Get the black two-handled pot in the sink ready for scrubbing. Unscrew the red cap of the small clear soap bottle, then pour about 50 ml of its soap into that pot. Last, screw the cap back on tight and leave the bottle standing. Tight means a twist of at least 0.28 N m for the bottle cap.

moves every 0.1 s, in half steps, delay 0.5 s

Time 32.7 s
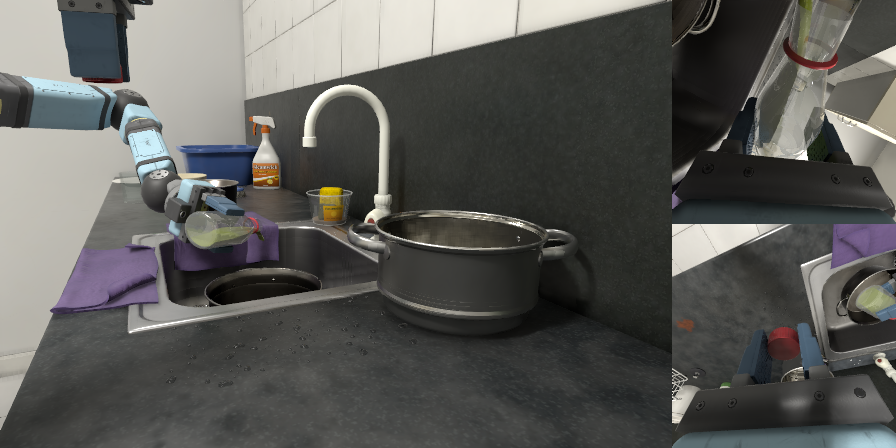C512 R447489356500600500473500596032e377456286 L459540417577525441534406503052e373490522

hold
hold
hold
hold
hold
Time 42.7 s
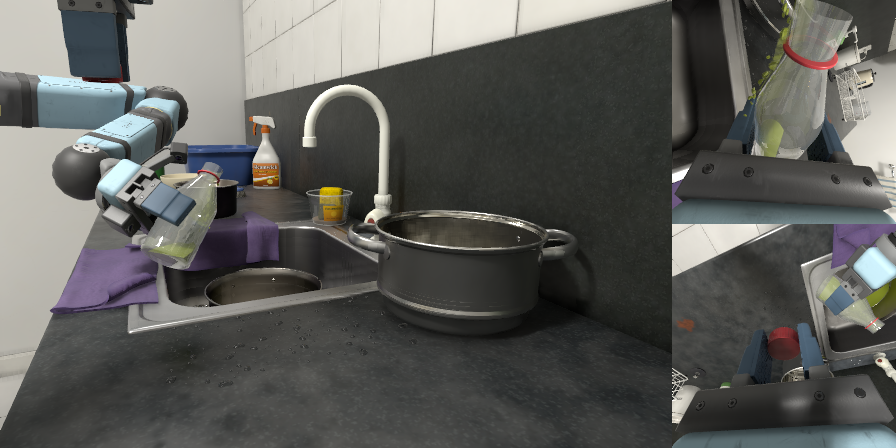C512 R447489355500600500473500596032e377456286 L455530386589534471500434425053e407490496

L493482449534500485500e532474421
L494484455534500485500e526470427
L495488465530500488500e519474437
R500502500 L496492472525500489500
R500510500 L498496480518500492500
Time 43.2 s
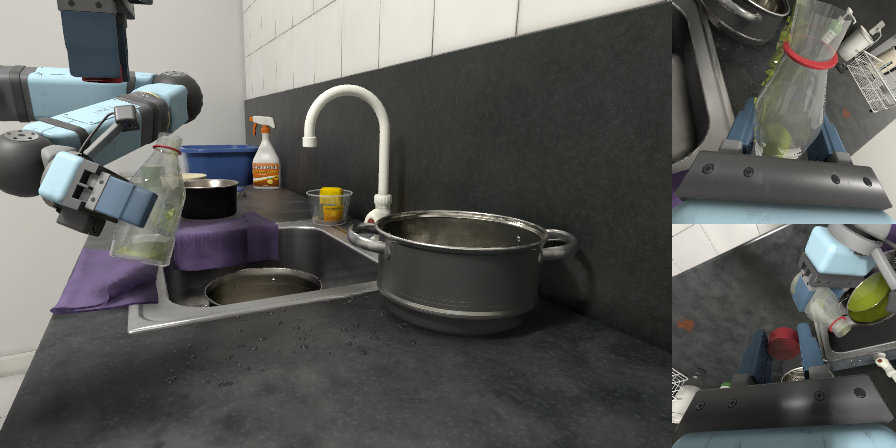C512 R447489355500600500473500596032e377456286 L452523367594528482492466406053e424484469

R500520500 L498500487512500495500
R500522500 L499500495506500497500
R500520500
R500512500 L500498500
hold
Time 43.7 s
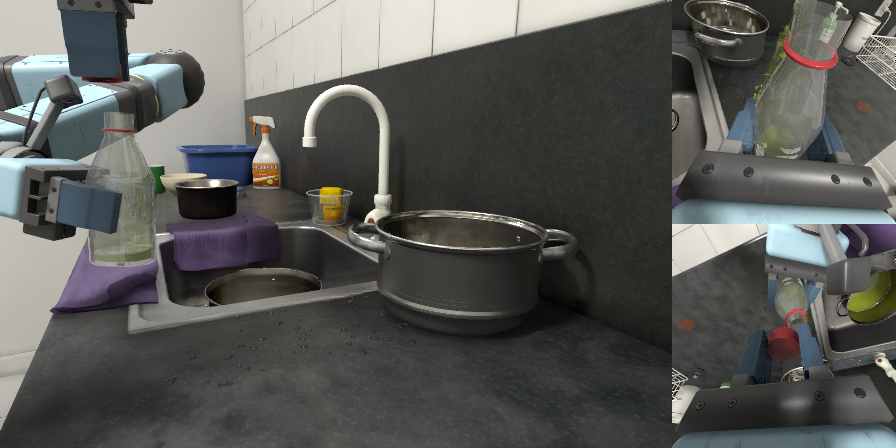C512 R447489355500600500473500596032e377456285 L451520357597521489490493401053e428478455

hold
hold
R499504502
R499508502
R499508502
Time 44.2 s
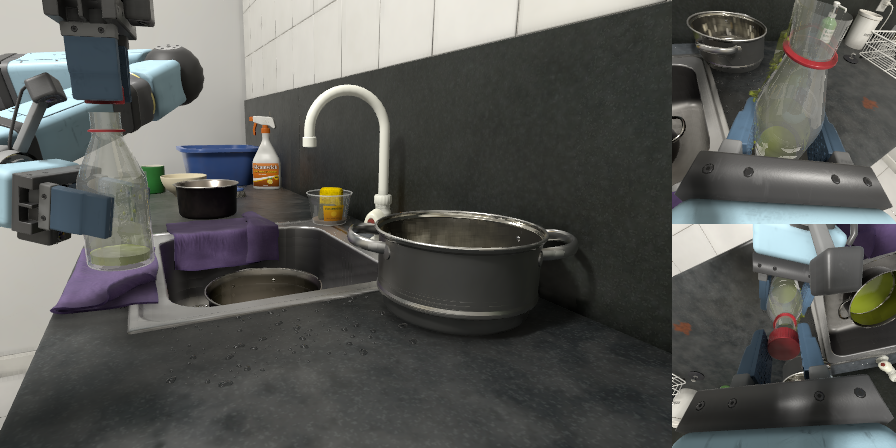C512 R447494355500600500473500596032e377458284 L451519355598519490490499400053e429477451

R498508499
R498508499
R500508500
hold
hold
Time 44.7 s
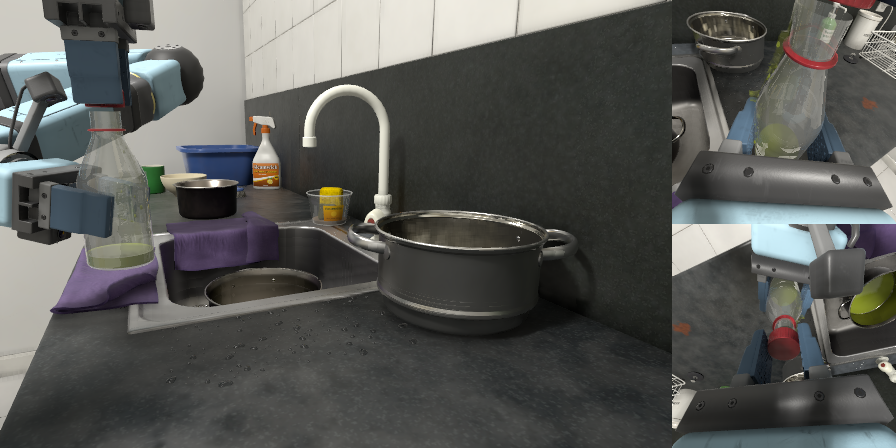C512 R447495356500600500473500596032e378459284 L451519355598519490490499400053e429477451

hold
R500504500
R500508500
R500510500
R500508500500504500500
